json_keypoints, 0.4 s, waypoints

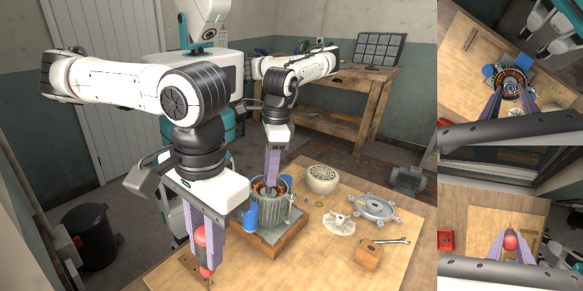R 580 -301 260, 0 0 -100, -98 -17 0, 28. L 436 -6 194, 0 0 -100, -80 60 -1, 43. Base. Camera 806 -425 597, -72 49 -49, 57 82 -2
{"right": {"points": [580.7, -301.6, 379.6, 604.2, -297.2, 259.5, 556.5, -305.6, 259.7]}, "left": {"points": [435.8, -5.5, 313.5, 411.3, 12.9, 193.3, 461.4, -25.0, 193.7]}, "base": [0.0, 0.0, 0.000]}

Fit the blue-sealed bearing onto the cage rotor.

{"right": {"points": [580.6, -301.6, 379.9, 590.3, -299.6, 259.9, 570.3, -303.1, 259.9]}, "left": {"points": [435.6, -6.5, 319.0, 421.2, 4.9, 198.9, 451.1, -18.2, 199.1]}}
